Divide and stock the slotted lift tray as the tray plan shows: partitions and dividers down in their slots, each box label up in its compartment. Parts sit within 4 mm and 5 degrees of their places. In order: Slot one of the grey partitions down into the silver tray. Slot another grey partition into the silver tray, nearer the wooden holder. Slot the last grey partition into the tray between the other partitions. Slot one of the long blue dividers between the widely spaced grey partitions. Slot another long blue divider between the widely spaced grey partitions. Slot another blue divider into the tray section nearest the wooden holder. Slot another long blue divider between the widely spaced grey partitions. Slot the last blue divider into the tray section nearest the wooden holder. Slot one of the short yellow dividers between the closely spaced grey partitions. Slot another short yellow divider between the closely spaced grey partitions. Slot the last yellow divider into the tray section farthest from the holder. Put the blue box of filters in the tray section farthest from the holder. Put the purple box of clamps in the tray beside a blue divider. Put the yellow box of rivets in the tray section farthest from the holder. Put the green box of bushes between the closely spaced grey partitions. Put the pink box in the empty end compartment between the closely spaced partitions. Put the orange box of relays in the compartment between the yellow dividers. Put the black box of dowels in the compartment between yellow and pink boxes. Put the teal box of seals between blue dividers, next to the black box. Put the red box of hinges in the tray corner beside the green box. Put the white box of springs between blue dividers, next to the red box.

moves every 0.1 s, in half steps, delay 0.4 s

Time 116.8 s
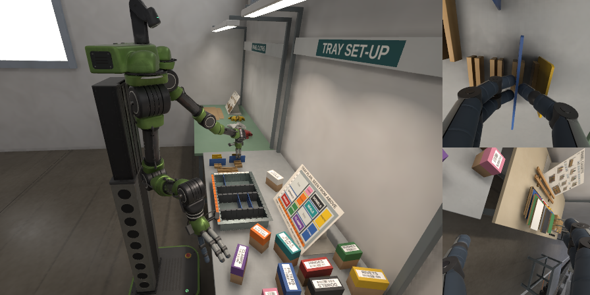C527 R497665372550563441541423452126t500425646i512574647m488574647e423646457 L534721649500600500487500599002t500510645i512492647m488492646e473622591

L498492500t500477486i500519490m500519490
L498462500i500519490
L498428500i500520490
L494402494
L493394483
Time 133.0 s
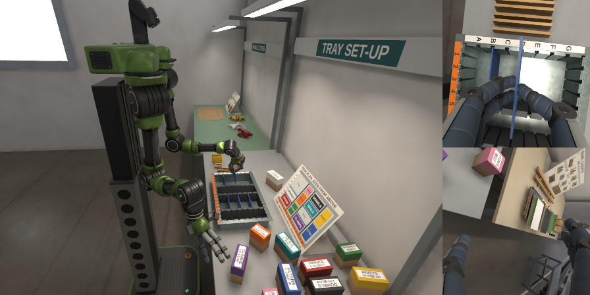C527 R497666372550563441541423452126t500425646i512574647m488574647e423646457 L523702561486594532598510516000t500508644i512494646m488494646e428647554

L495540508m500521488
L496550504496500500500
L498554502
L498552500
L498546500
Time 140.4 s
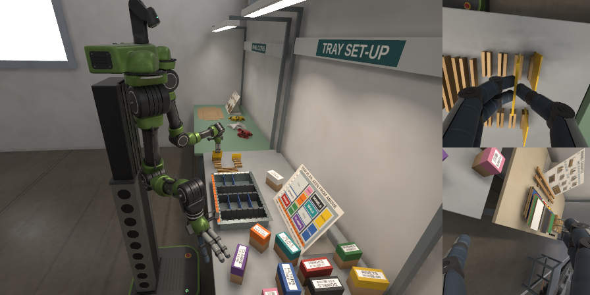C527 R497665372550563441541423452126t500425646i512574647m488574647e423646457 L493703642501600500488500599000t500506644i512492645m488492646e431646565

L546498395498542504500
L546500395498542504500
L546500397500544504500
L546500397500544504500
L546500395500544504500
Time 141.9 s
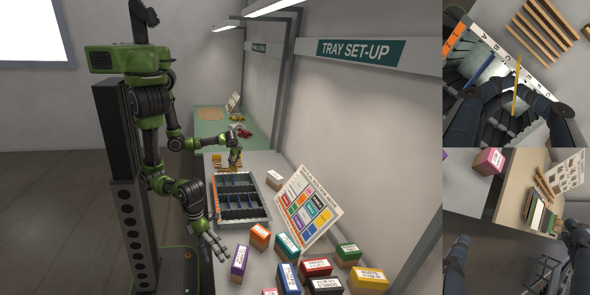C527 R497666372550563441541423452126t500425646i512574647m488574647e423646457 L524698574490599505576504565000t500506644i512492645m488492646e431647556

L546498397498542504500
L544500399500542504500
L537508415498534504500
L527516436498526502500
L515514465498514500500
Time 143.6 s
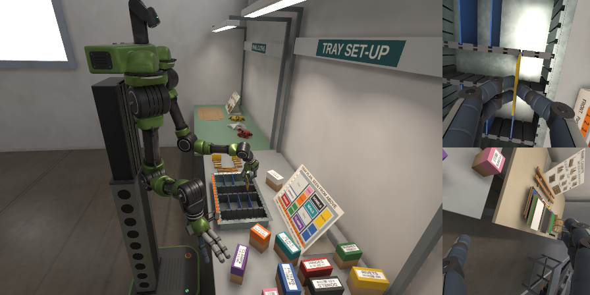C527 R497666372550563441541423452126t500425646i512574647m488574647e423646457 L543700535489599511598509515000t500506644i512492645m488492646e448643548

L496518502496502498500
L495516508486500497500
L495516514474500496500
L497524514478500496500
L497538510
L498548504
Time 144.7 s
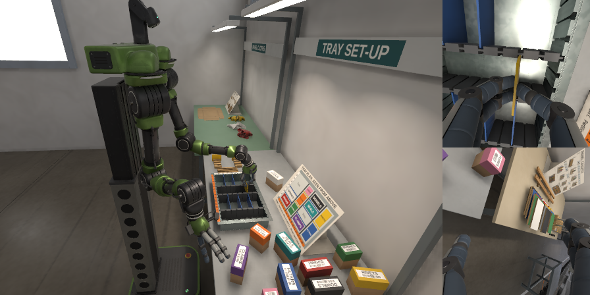C527 R497666372550563441541423452126t500425646i512574647m488574647e423646457 L542712537491600499599509512000t500506644i512492645m488492646e446644551

Lt500494498i500505498m500506498
L496504500t500501500i500499500m500499500
L496500500t500502500i500498500m500498500
Lt500502500i500498500m500498500
hold
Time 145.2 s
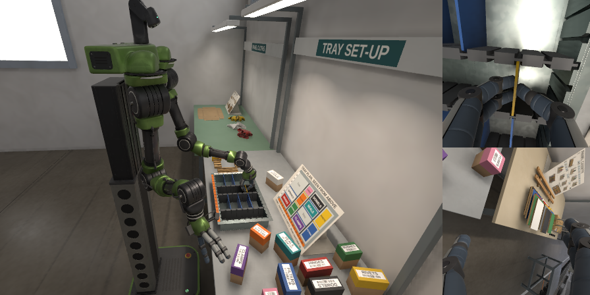C527 R497666372550563441541423452126t500425646i512574647m488574647e423646457 L542720537491600499599509512000t500507644i512492646m488492646e447643551

Lm500499500
Li500501500
Li500501500
hold
hold
L498462502
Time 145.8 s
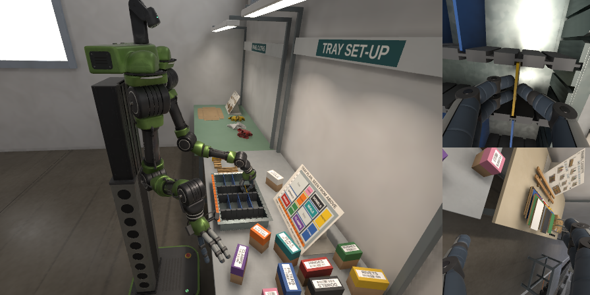C527 R497666372550563441541423452126t500425646i512574647m488574647e423646457 L542721537491600499599509512003t500510645i512490646m488489646e447643551

L495428508500498500500t500502500i500498500m500498500
L488420529500490500500t500502499
L473438556500480500500t500504500i500497500
L461466583500468500500m500498500
L454486601502460498500t500503501i500498501
L449498610502456498500t500502501
L449500612504456498500m500499501
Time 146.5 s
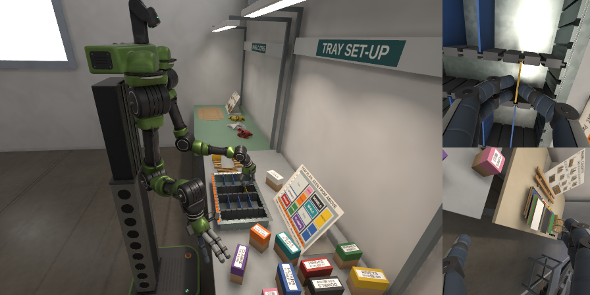C527 R497666371550563441541423452126t500425646i512574647m488574647e423646457 L540709541492600498598508518007t500512644i512488646m488488646e442645552

L449500612504458500500i500499500
L447500612504458500500t500501500
L447502612504456500500
L447502612504456498500
L449502610504456498500
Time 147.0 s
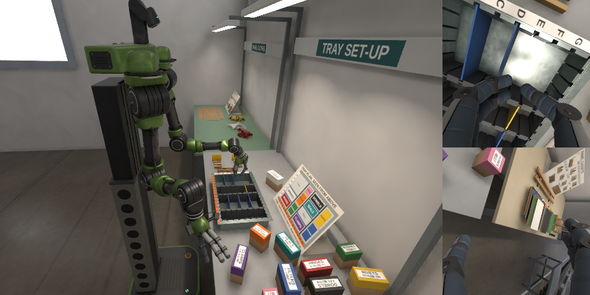C527 R497666372550563441541423452126t500425646i512574647m488574647e423646457 L530707566494600497587507549012t500515645i512486647m488486647e431647556

L449500610504456498500
L449500610504456498500
L447500612504456498500
L447500612504456500500
L449500612504458500500
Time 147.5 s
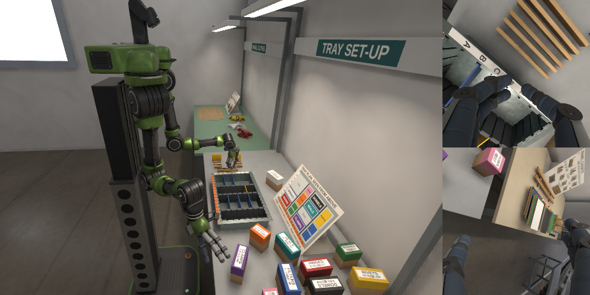C527 R497666372550563441541423452126t500425646i512574647m488574647e423646457 L518708591496600497565505576013t500516645i512486647m488486647e426647557

L451500610504458498500
L449502610504456498500
L447500612504456498500
L449500612504456500500
L449500610504456500500
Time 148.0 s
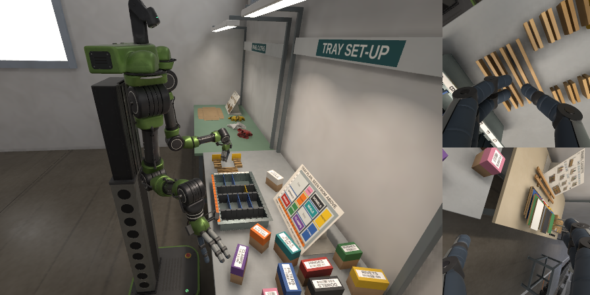C527 R497666372550563441541423452126t500425646i512574647m488574647e423646457 L506708617498600497535503593013t500516645i512486647m488486647e426647559

L451502608502458500500
L454512597502462498500
L462520577502470498500
L476518544504482500500
L488506519
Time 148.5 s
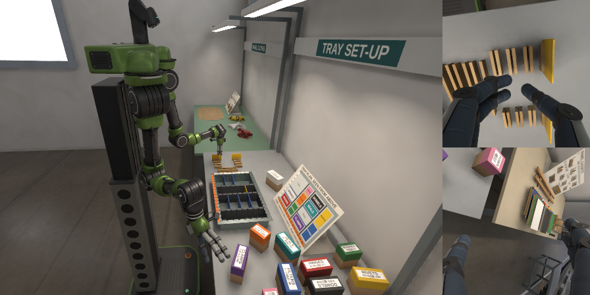C527 R497666372550563441541423452126t500425646i512574647m488574647e423646457 L495708643499600499501501600013t500516645i512486647m488486647e432646567

L498500504502498500500
hold
hold
L498498498
hold
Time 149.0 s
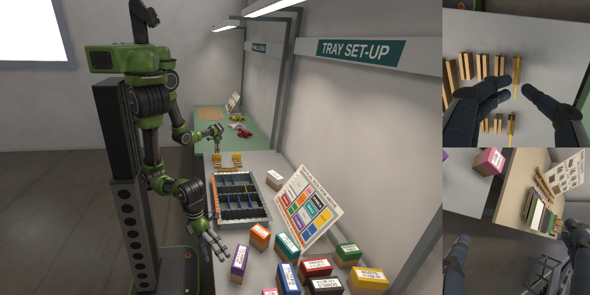C527 R497665372550563441541423452126t500425646i512574647m488574647e423646457 L490712654500600500487500599013t500516645i512486647m488486647e435645572

L498506498
L500520498
L500534498
L500544498
L498542498t500495500i500505500m500506500
L498530498
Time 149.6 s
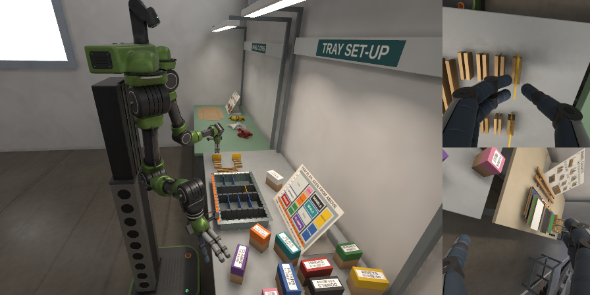C527 R497665372550563441541423452126t500425646i512574647m488574647e423646457 L490713653500600500487500599013t500516645i512486647m488486647e435645573

L498516498t500495500i500505500m500506500
Lt500495500i500505500m500506500
Lt500495500i500505500m500505500
Lt500499500i500501500m500502499
Lt500490495i500507496m500509495
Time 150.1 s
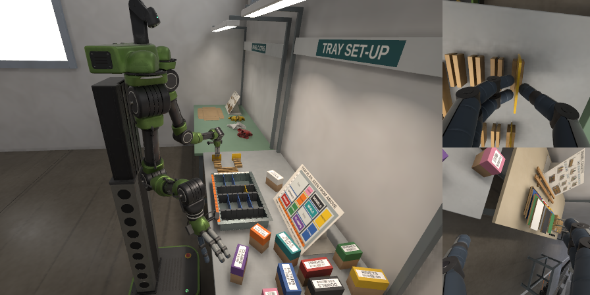C527 R497665372550563441541423452126t500425646i512574647m488574647e423646457 L491721653500600500487500599004t500511645i512490647m488491647e436644574

Lt500481488i500515492m500516491
Lt500475484i500520489m500521488
Li500519490
Lt500477486
hold
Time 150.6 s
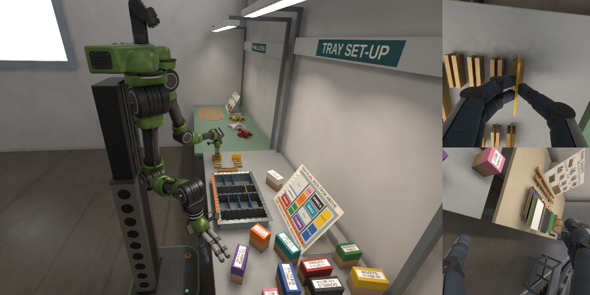C527 R497666372550563441541423452126t500425646i512574647m488574647e423646457 L491721653500600500487500599000t500508645i512493646m488493647e436644574

hold
L498496498
hold
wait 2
L498460500
L498420498
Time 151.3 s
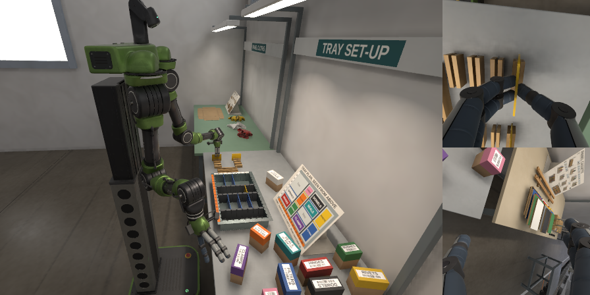C527 R497665372550563441541423452126t500425646i512574647m488574647e423646457 L491721653500600500487500599000t500507644i512493646m488494646e436644574

L499392492
L501394482500502500500
L507414458500514502500
L513442433500528504500
L519470409500536506500
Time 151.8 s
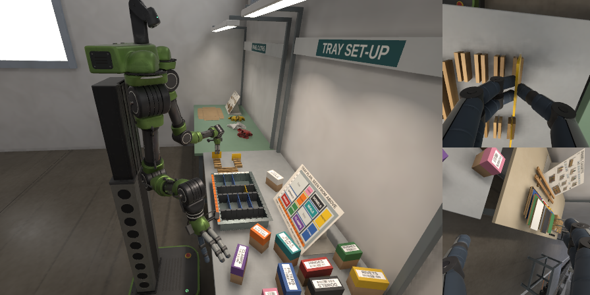C527 R497665372550563441541423452126t500425646i512574647m488574647e423646457 L491710653500600500487500599000t500507644i512493646m488494646e435645572

L524488394500540506500
L525498386498542504500
L525500384498544504500
L525500384498544504500
L525500384500542504500
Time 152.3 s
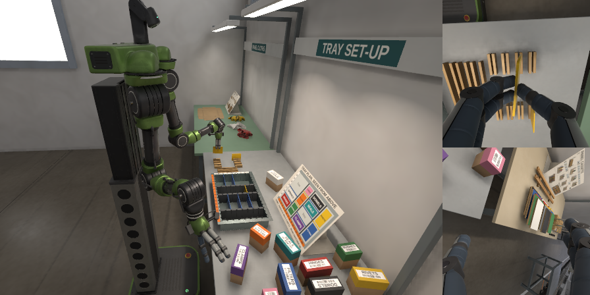C527 R497666372550563441541423452126t500425646i512574647m488574647e423646457 L494697637497600501507499600000t500507644i512493646m488494646e429647563

L525500384500542504500
L525500386498542504500
L525500384498542504500
L525500384498544504500
L525500384498544504500
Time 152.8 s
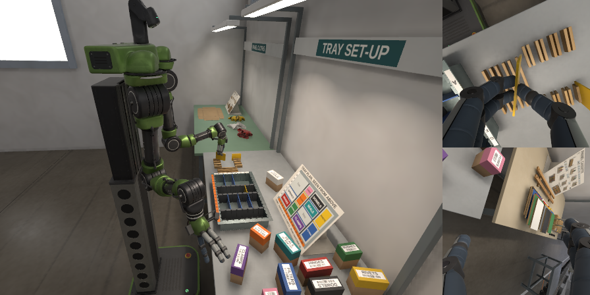C527 R497666372550563441541423452126t500425646i512574647m488574647e423646457 L500697610494600503540500591000t500507644i512493646m488494646e419647555

L525500386498542504500
L525500386498542504500
L525500384498542504500
L527500384498542504500
L525500384498542506500
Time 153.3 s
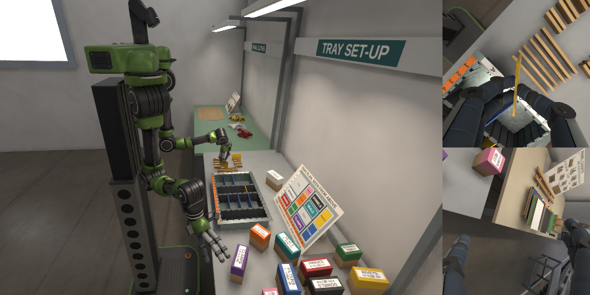C527 R497666372550563441541423452126t500425646i512574647m488574647e423646457 L507697584491599505569502572000t500507644i512493646m488494646e414647555

L525500384498542506500
L527500384498544504500
L527500384498542504500
L527502388498542504500
L520510405498534504500
